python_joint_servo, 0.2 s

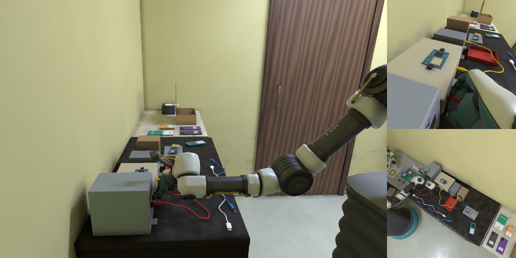R joints 33 11 57 -33 -69 111, 598 -449 37, 48 -8 -87, -16 -99 0, 2, tips 15 34 106, 19 57 109, 7 45 63, -10 43 56, -22 42 51. Torso joints 457. Base. Camera 624 378 538, -18 -94 -30, -98 18 1
arm.servo_j([0.567, 0.191, 0.996, -0.570, -1.207, 1.937])
arm.gripper.move(0.002)
arm.move_thumb(0.015, 0.034, 0.106)
arm.move_index(0.019, 0.057, 0.109)
arm.move_middle(0.007, 0.045, 0.063)
arm.move_ring(-0.010, 0.043, 0.056)
arm.move_little(-0.022, 0.042, 0.051)
torso.move(0.457)
base.move(0.000, 0.000, 0.000)

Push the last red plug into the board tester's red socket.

arm.servo_j([0.548, 0.196, 1.043, -0.557, -1.233, 1.920])
arm.gripper.move(0.019)
arm.move_thumb(0.015, 0.023, 0.107)
arm.move_index(0.017, 0.070, 0.108)
arm.move_middle(0.007, 0.043, 0.069)
arm.move_ring(-0.010, 0.042, 0.059)
arm.move_little(-0.021, 0.040, 0.054)
